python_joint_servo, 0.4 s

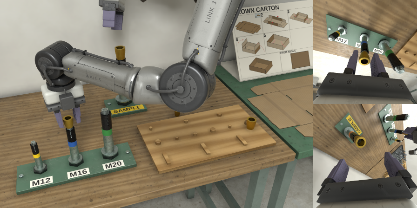R joints 31 10 -41 91 49 -94 31, 481 -1 301, -8 41 -91, -25 87 41, 94. L joints 5 18 -1 91 19 -96 141, 429 355 167, 0 -1 -100, -64 -77 1, 35. Torso joints 652. Base. Camera -68 915 672, 33 -77 -55, -92 -39 -1
right.servo_j([0.539, 0.168, -0.711, 1.592, 0.848, -1.647, 0.546])
right.gripper.move(0.094)
left.servo_j([0.087, 0.321, -0.011, 1.583, 0.331, -1.668, 2.461])
left.gripper.move(0.035)
torso.move(0.652)
base.move(0.000, 0.000, 0.000)

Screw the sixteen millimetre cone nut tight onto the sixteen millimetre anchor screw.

left.servo_j([0.086, 0.321, -0.015, 1.588, 0.318, -1.666, 2.470])
left.gripper.move(0.016)
